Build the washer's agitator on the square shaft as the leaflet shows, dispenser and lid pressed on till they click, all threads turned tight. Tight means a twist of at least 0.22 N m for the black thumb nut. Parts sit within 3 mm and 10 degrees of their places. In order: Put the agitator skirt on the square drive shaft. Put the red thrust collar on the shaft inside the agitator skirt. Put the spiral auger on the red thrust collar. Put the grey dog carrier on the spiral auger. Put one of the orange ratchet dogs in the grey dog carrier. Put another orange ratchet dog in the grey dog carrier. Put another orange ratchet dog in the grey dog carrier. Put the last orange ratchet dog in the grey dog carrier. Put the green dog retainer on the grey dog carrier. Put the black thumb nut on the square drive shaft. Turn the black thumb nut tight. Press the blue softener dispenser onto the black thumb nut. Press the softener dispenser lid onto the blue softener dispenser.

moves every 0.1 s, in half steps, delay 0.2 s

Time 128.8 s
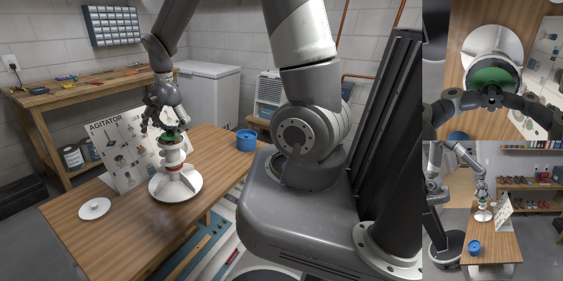C529 R461586421500600500422500563023t500475658i530595676m500521660r470595677e519456369

R502500501500598500500
R500500500500598500500
R500498500500598500500e498500496
R500500500500598500500
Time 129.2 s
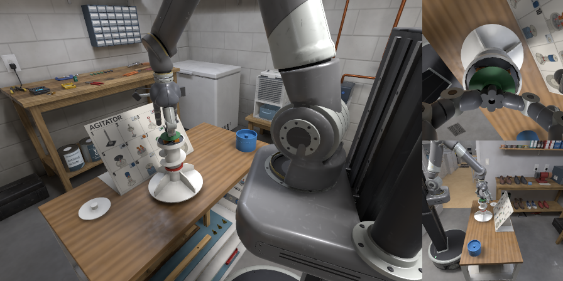C529 R462586421500600500488500599023t500475658i530595676m500521660r470595677e517456367

R500500500500598500500
R501498498500598500500
R501500498500600500500
R500500500500598500500
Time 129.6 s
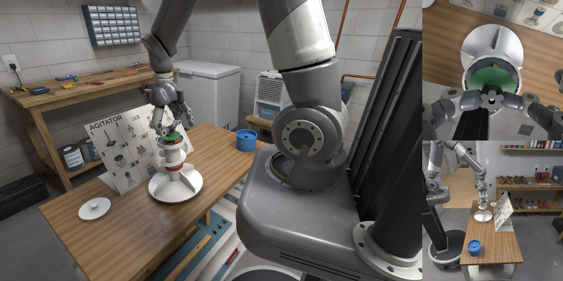C529 R462586421500600500561500580023t500475658i530595676m500521660r470595677e516456365

R498498499500598500500
R498500499500598500500
R498500499500598500500
R498498499500600500500
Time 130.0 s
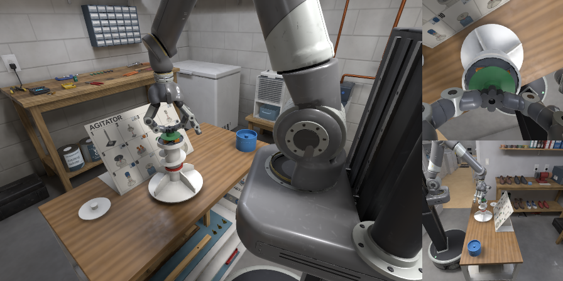C529 R462586421500600500599500514023t500475658i530595676m500521660r470595677e514457363

R498500499500602500500
R498500499501594498500
R498498499501580498500
R500498500500552500500
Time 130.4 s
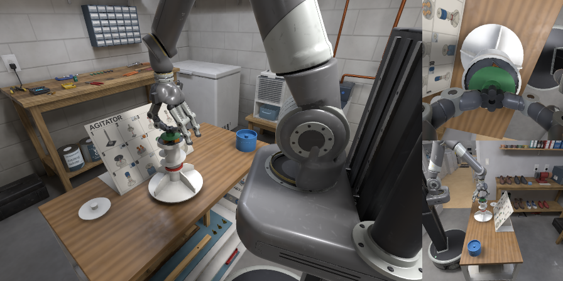C529 R462586421500600499581500441023t500475658i530595676m500521660r470595677e511457360

R500500500500522500500
hold
hold
R500498500t500508496m500486493
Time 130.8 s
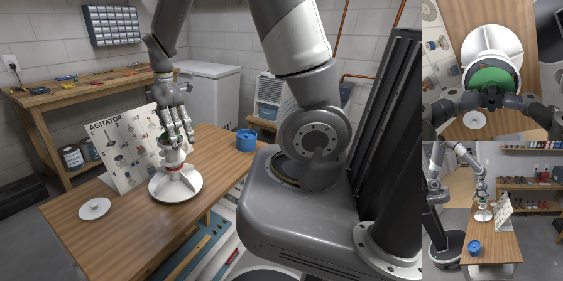C529 R462586421500600500557500418023t500475658i530595676m500521660r470595677e510457359

R500496500t500502499m500495498
Rt500499500m500501500
Rt500498500m500502500
Rt500497500m500503500
R500500500500494500500t500496500i500502499m500504499r500502499
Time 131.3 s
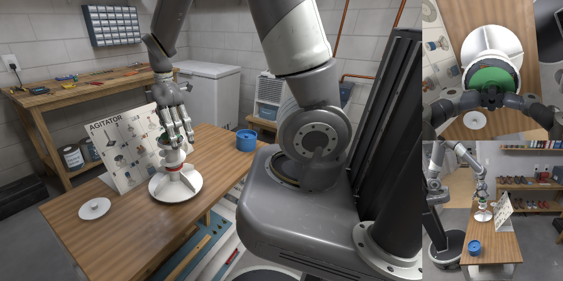C529 R462586421500600500557500418026t500473658i530595676m500523661r470595677e510457359

R500500500500464500500t500489501i500515492m500512499r500515491
R502500501500430500500t500491501i500520489m500510500r500521488
R502500501500412500500t500494500i500520488r500519487
R500500500500404500500i500515489m500502500r500514489
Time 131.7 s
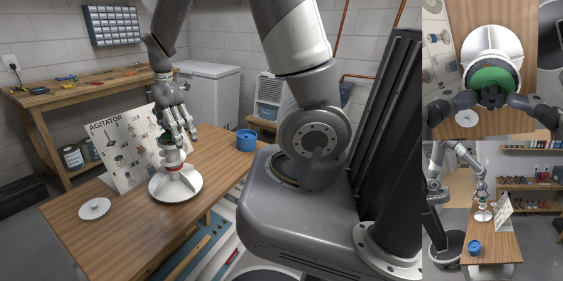C529 R462586421500600500578500437045t500465659i530608670m500533660r470608669e511457360

R500500500499402502500i500509492r500505496
R502500501499400502500t500502500i500506495m500498500r500509492
R501502503500400500500i500505496m500496499r500507493
R499502502500402500500t500501500m500499500r500506495
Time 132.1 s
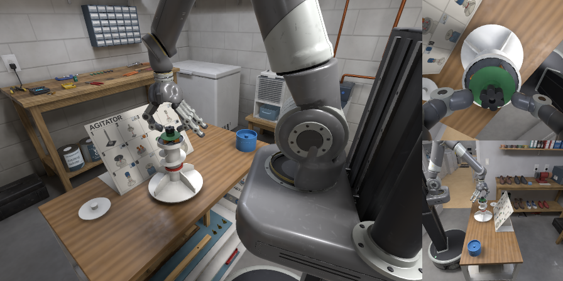C529 R462586421500600500600500509048t500463658i530620661m500534660r470619662e514457362

R498500499500402500500t500502500m500496499r500504496
R500498500500402500500t500499500m500499500r500505496
R502500501500402500500t500501500m500497499r500503497
R499500502500402500500t500502500m500500501r500505496
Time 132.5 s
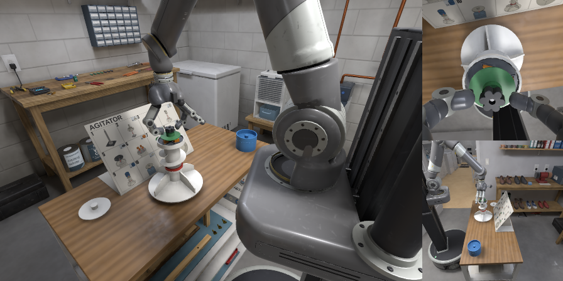C529 R462586421500600500565500576043t500465658i530624657m500531660r470621660e516456365

R499500502500402500500t500502500
R500500500498402499500r500503497
R500500500498402499500e513500516
R500500500500402500500
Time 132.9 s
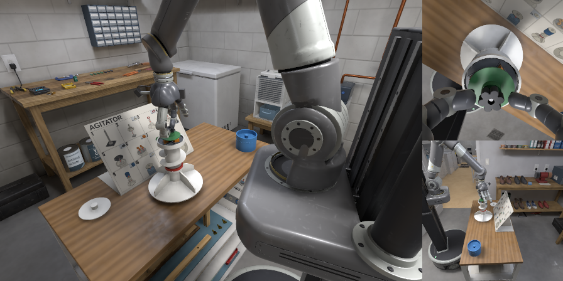C529 R462586421500600500493500600041t500466658i530624657m500531660r470625657e517456367

R500498500499402502500
R499498497499402502500
R498500499500402500500
R500500500500402500500
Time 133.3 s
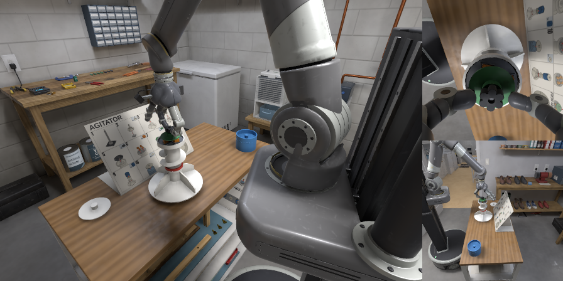C529 R461586421500600500426500567041t500467658i530624657m500531660r470625657e520456370

R500500500500402500500
R500500500500402500500
R501500498500402500500
R501500498500402500500
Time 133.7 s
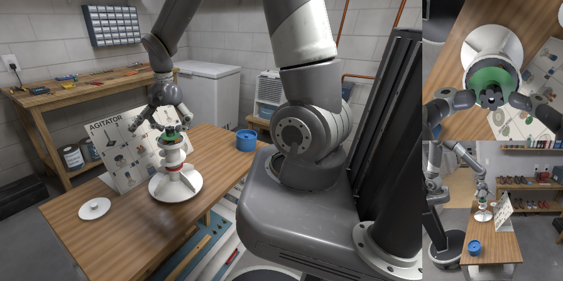C529 R461586421500600500400500496041t500467658i530624657m500531660r470625657e522456372

R500500500501404498500
R500500500501402498500
R500500500500402500500
R500500500500402500500
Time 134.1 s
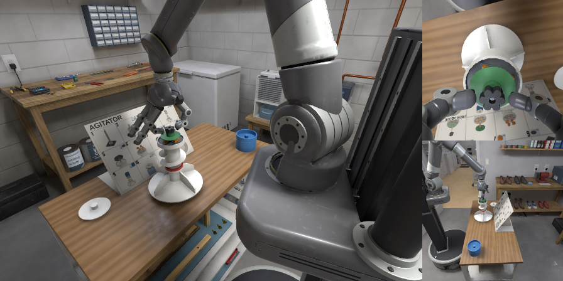C529 R461586421500600500431500427041t500467658i530624657m500531660r470625657e524457374

R500500500500402500500
R502500501500402500500
R503500499498404499500t500501500m500499500
R501500498500410500500t500506500m500495500
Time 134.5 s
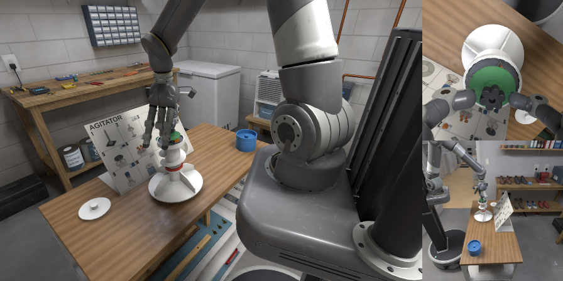C529 R461586421500600500501500400041t500467658i530624657m500531660r470625657e526457376

R500500500500422500500m500495500e512502518
R500500500500448500500m500495500
R499500502500480500500t500503500m500495500
Rt500503500m500495500
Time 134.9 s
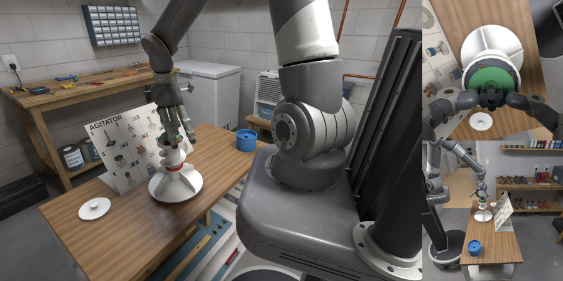C529 R462586421500600500556500417031t500472658i530624657m500526660r470625657e528457379

R500500500m500495500
Rt500499499m500499499
Rt500503498i500498501m500492496r500497503
Rt500508496i500495505m500485492r500493506
R500500500500522500500t500511495i500493506m500481490r500493506
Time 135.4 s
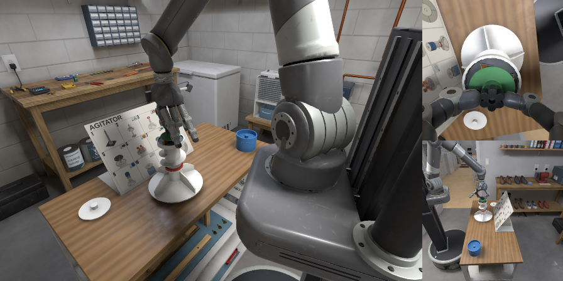C529 R462586421500600500557500418027t500473658i530624657m500523661r470625657e528457379

R499498502500558500500i500492506r500492506
R499498502500582500500t500511495i500492506m500481491r500492506
R499498502500594500500i500492506r500492506
R499498502500598500500i500492505r500492505
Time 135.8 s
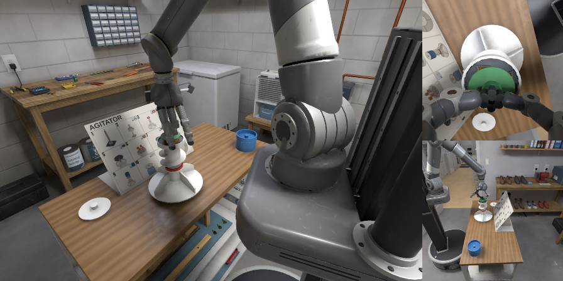C529 R462587420500600500530500405023t500475657i530615665m500521659r470616664e527457378

R499498502500600500500i500492505r500492505
R499498502500600500500i500492505r500492505
R499498502500598500500i500492505r500492505
R499498502500598500500
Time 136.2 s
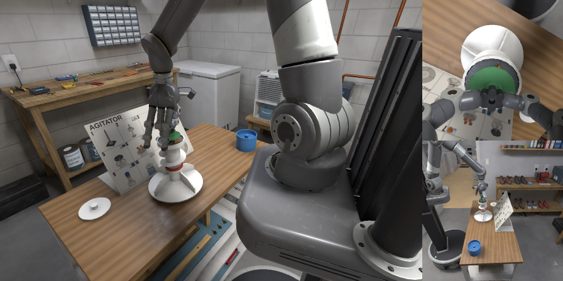C529 R461587421500600500456500410023t500475657i530606671m500521660r470606671e524457375

R501498503500598500500
R501500503500598500500
R501500503500600500500
R502498501501598498500
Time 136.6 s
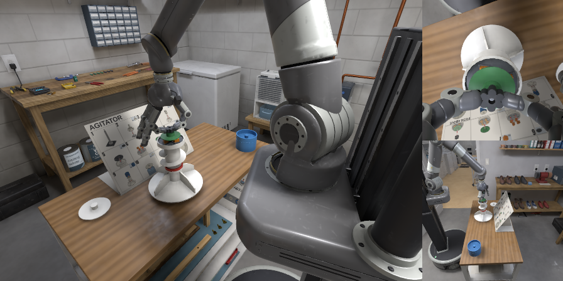C529 R461587421500600500406500466023t500475657i530599675m500521660r470599675e522456373

R502498501500598500500
R502500501500598500500
R502498501500598500500
R502498501500600500500
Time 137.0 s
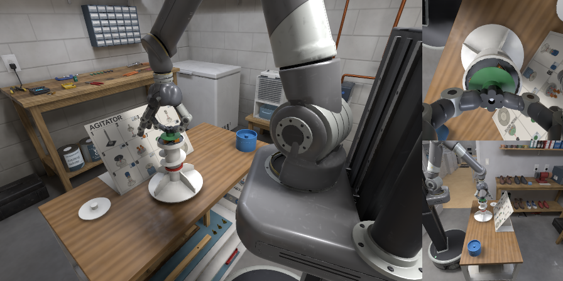C529 R461587421500600500406500533023t500475657i530599675m500521660r470599675e521456371

R502500501500600500500
R502500501500598500500
R500498500500598500500
R500498500500598500500
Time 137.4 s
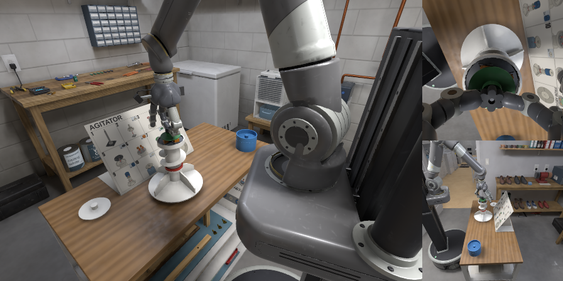C529 R462587421500600500464500593023t500475657i530599675m500521660r470599675e518456368

R500500500499598502500
R500500500500598500500
R500498500500598500500
R500500500500598500500
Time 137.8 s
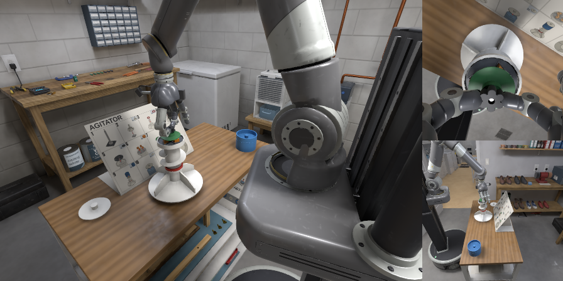C529 R462587421500600500540500592023t500475657i530599675m500521660r470599675e516456365

R498500499500598500500
R498498499500598500500e494500494
R498498499500598500500
R498500499500600500500
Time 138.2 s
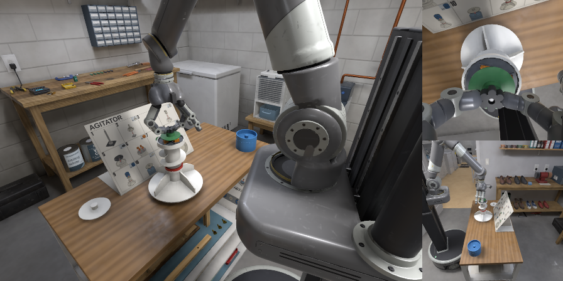C529 R462587421500600500588500547023t500475657i530599675m500521660r470599675e514456364

R498500499500600500500
R498498499500600500500
R498498499500596500500
R498500499500584500500
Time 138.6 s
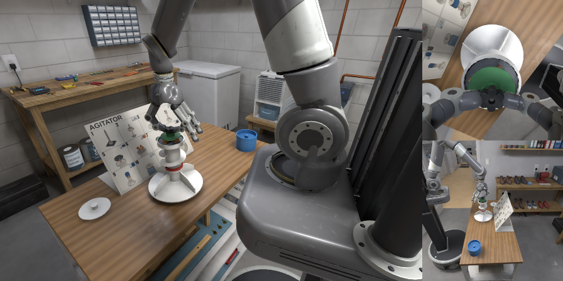C529 R462587421500600500593500462023t500475657i530599675m500521660r470599675e512457361

R497500501500562500500
R499498502500530500500
hold
R500498500500500500500
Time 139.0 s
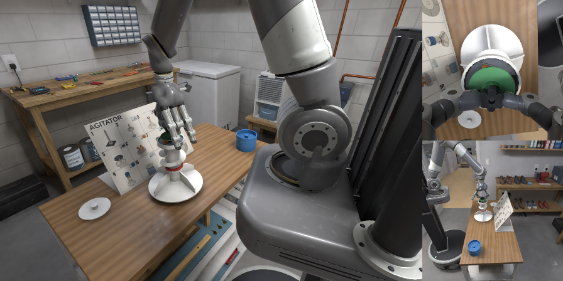C529 R462587420500600500558500418023t500475657i530599675m500521660r470599675e510457359

R499498502
Rt500507497m500488494
Rt500501499m500497499
Rt500499500m500501500
R500498500t500497500m500502500
R500498500t500496500m500502500
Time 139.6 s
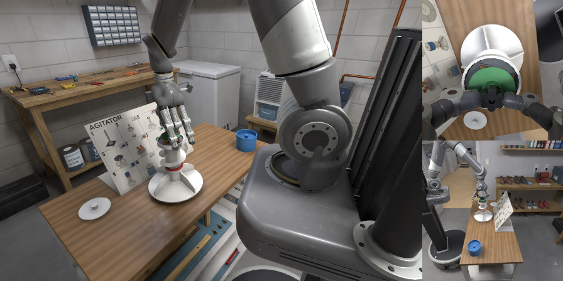C529 R462587421500600500557500418025t500474658i530599675m500522660r470599675e509457359

Rt500493501i500505497m500506499r500505497
R500500500500486500500t500490501i500514491m500512499r500514491
R502500501500452500500t500493501i500515491r500515491
R503500499500424500500t500496500i500515490m500506500r500515490
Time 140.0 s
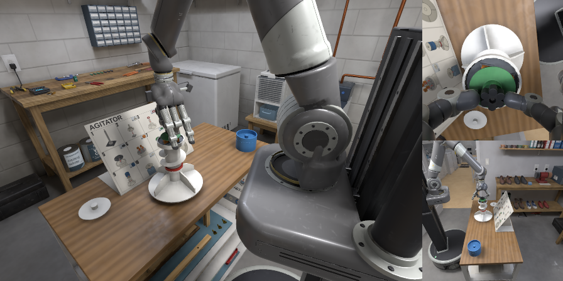C529 R462586421500600500558500419035t500469658i530602674m500527660r470602673e510457359

R502500501500408500500i500512490m500501500r500512490
R500502500500402500500r500508493
R499500502500402500500i500505496r500506495
R502500501500402500500t500503500i500506494m500496500r500504497
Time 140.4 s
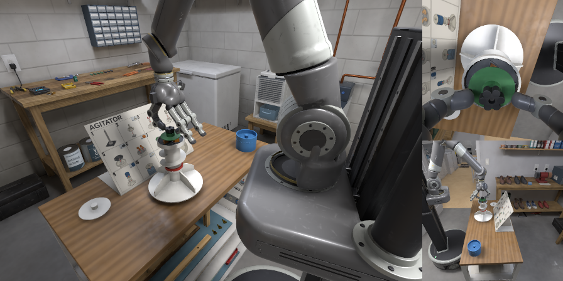C529 R462586421500600500594500467048t500464658i530619662m500535660r470620661e512457361

R500500500500402500500i500505495m500494499r500499500
R500500500500402500500i500505496m500497500r500500499
R499500502499402502500t500505498i500504497m500493498r500499500
R500500500499402502500t500501500i500505496m500500501r500505496
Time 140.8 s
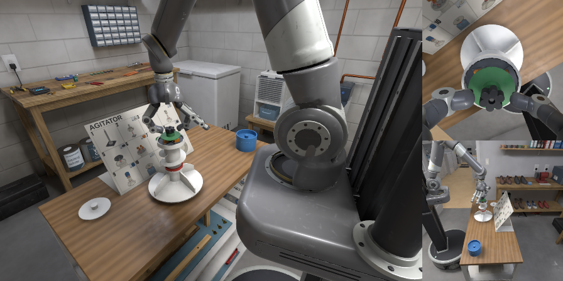C529 R462587421500600500591499542042t500466658i530619662m500531660r470622659e514456364

R500500500500402500500i500503497r500505496
R500500500500402500500m500503501
R498500499500402500500i500502498r500503497
R500500500500402500500i500504496
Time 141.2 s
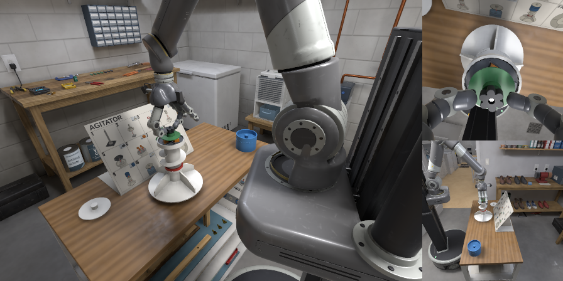C529 R462587421500600500536500593039t500467658i530622659m500530660r470623659e517456366

R500500500500402500500
R500500500500402500500
R500500500500402500500
R500498500500402500500e513502516
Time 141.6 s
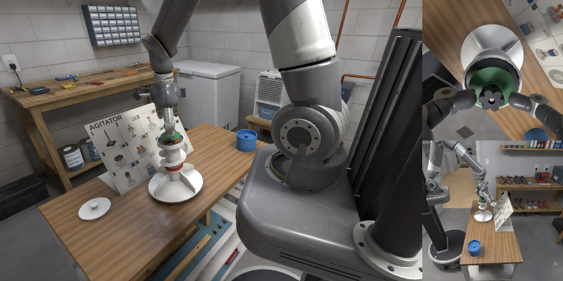C529 R462587421500600500460500592041t500467658i530622659m500531660r470625657e519456368

R498498499500400500500
R500500500500402500500
R500500500500402500500
R500500500501402498500
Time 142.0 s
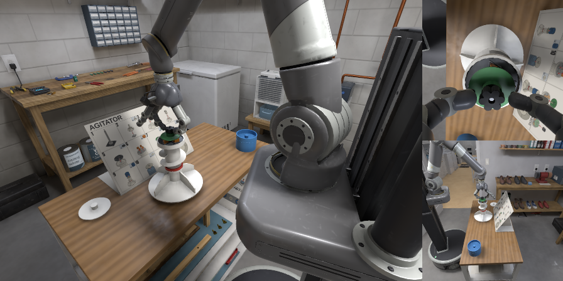C529 R461587421500600500411499546041t500467658i530622659m500531660r470625657e521456371

R500500500501402498500
R501500498498402499500
R501500498498402499500
R500500500500402500500
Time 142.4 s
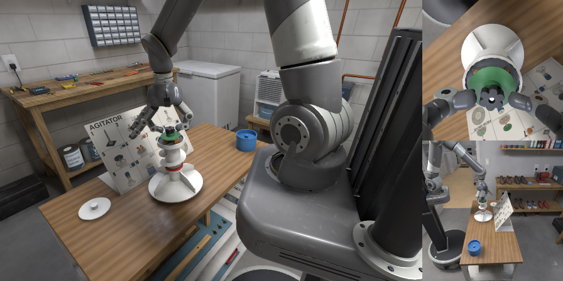C529 R461587421500600501404500471041t500467658i530622659m500531660r470625657e523456373

R500500500500402500500
R500500500500402500500
R502500501500402500500
R503500499500404500500
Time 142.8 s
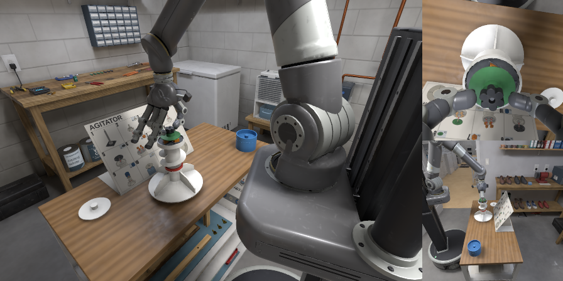C529 R461586421500600500460500408041t500467658i530622659m500531660r470625657e525457375

R500500500500404500500t500504500i500503497m500497500
R500500500500414500500t500506500m500495500
R500500500500428500500m500495500
R500500500500458500500t500504500m500495500
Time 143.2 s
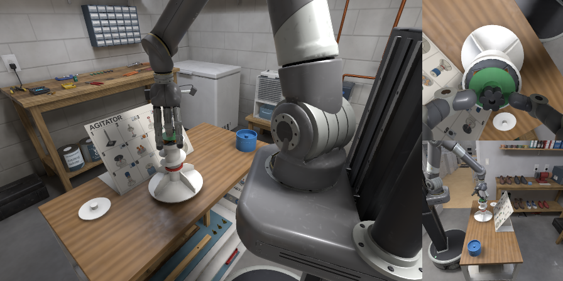C529 R462587421500600500526500403040t500468658i530622660m500530660r470625657e527457377

R500500500500486500500m500495500
Rt500502500m500495500
Rt500498500m500499500
Rt500502498i500502498m500494497r500497502
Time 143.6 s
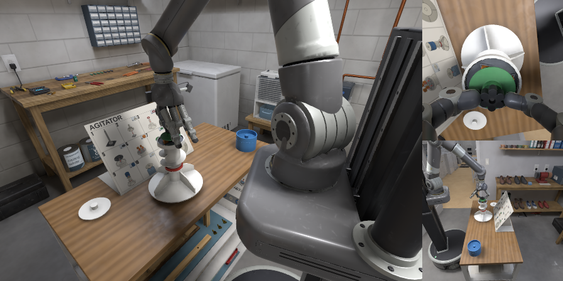C529 R462587421500600500558500418027t500473658i530621660m500523660r470625657e528457379

Rt500507496i500499501m500487493r500493506
R500500500500504500500t500511494i500495504m500482490r500493506
R499498502500534500500t500510495i500493506m500484491r500492506
R499498502500568500500t500511496i500492506m500482492r500492506
R499498502500588500500i500493505r500492505
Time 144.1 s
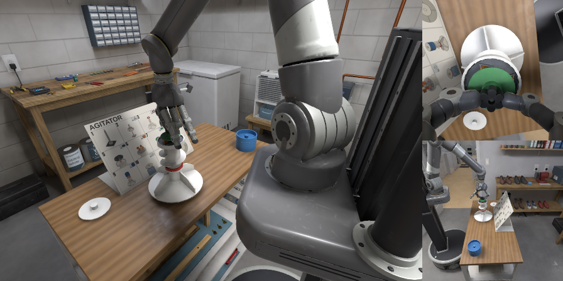C529 R462587420500600500557500418024t500474657i530619662m500521659r470619661e528457379

R499498502500596500500i500496503r500492505
R499498502500598500500i500499501m500482491r500492505
R499498502500598500500r500492505
R499500502500600500500r500492505
